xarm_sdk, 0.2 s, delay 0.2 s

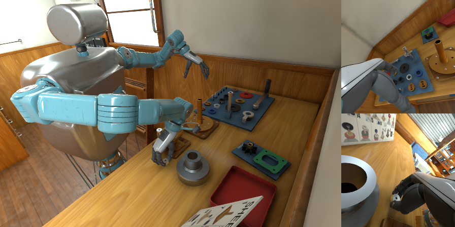R 411 -109 867, -1 0 -100, -60 -80 0, 15, tips 14 30 124, 23 60 126, 6 61 125. L 441 356 1041, 0 0 -100, -100 0 0, 96, tips 15 12 123, 21 -106 124, 4 -106 125. Base. Camera 630 -548 1397, -31 78 -54, 95 31 -9
right.set_servo_cartesian([410.8, -108.7, 867.1, 179.7, 0.3, -37.2])
right.set_gripper_position(135)
right.move_thumb(13.9, 30.1, 124.0)
right.move_index(23.4, 59.5, 125.6)
right.move_middle(5.8, 61.1, 124.5)
left.set_servo_cartesian([440.8, 356.2, 1040.9, -179.9, 0.0, -90.1])
left.set_gripper_position(850)
left.move_thumb(15.2, 12.0, 123.1)
left.move_index(21.2, -105.7, 124.2)
left.move_middle(4.1, -106.2, 125.3)
base.move(0.0, 0.0, 0.0)

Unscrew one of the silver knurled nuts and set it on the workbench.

right.set_servo_cartesian([411.8, -107.7, 860.1, 180.3, 0.2, -37.3])
right.set_gripper_position(15)
right.move_thumb(14.4, 34.5, 122.5)
right.move_index(23.0, 57.0, 124.6)
right.move_middle(5.8, 59.6, 123.5)
left.set_servo_cartesian([440.8, 356.3, 1041.3, -179.9, 0.0, -90.1])
base.move(0.2, 0.1, 0.0)
